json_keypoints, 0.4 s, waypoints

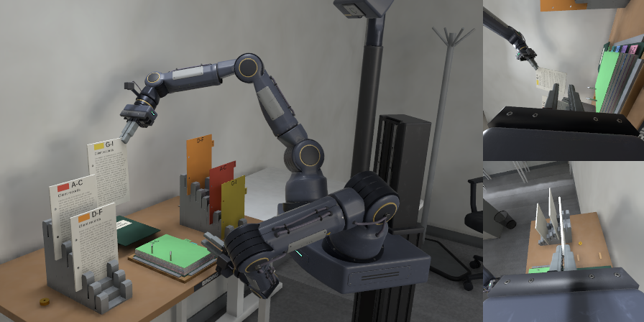R 627 -324 396, 53 47 -70, 62 -79 -6, 3. L 399 -132 117, 59 -74 34, 21 -26 -94, 18. Base. Camera 718 1175 746, -29 -92 -27, -95 29 4
{"right": {"points": [563.1, -380.3, 480.5, 620.0, -314.4, 397.1, 634.2, -332.7, 395.6]}, "left": {"points": [328.8, -43.7, 76.5, 403.2, -137.2, 98.8, 395.3, -127.2, 134.6]}, "base": [0.0, 0.0, 0.000]}

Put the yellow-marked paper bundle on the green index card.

{"right": {"points": [505.6, -379.3, 443.3, 542.5, -288.6, 373.2, 553.6, -302.4, 363.9]}, "left": {"points": [387.1, -26.7, 91.7, 449.9, -106.3, 158.7, 434.0, -86.2, 186.7]}}
